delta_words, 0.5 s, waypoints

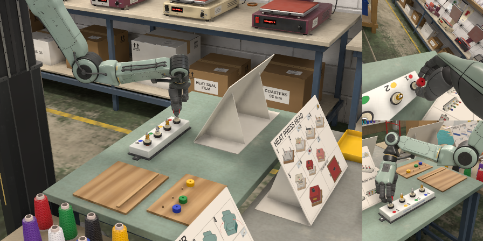R -35 890 1947, 1 100 0, 0 0 100, 31, tips 19 31 148, 31 81 150, 8 81 150, -13 48 79. Base. Camera 988, -1 43 90, 100 2 0

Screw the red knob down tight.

R right 1 up 1 away 1 ccw 30 tipleft 1 open 1t500500500m500500499r500500500 B500500500
